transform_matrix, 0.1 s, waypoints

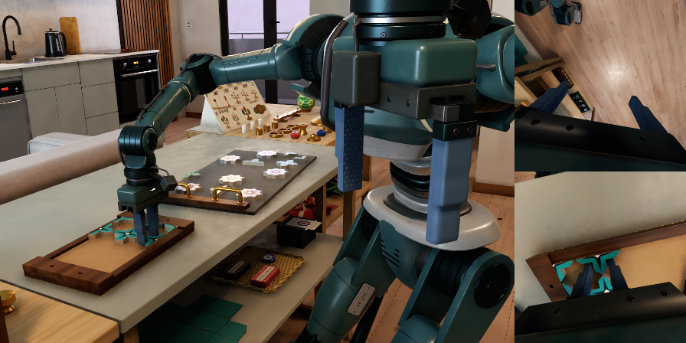R 448 -251 31, -1 1 -100, 73 68 0, 29. L 358 472 339, 0 0 -100, 0 100 0, 110. Base. Camera 589 792 479, -34 -89 -29, -93 36 -3
right matrix: -0.683 0.731 -0.008 0.448 0.731 0.683 0.006 -0.251 0.010 -0.002 -1.000 0.031; gripper: 0.029
left matrix: -1.000 0.000 0.000 0.358 0.000 1.000 0.000 0.472 0.000 0.000 -1.000 0.339; gripper: 0.110
base: 0.000 0.000 0.000

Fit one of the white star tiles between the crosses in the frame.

right matrix: -0.683 0.730 -0.008 0.448 0.730 0.683 0.007 -0.251 0.010 -0.001 -1.000 0.046; gripper: 0.069
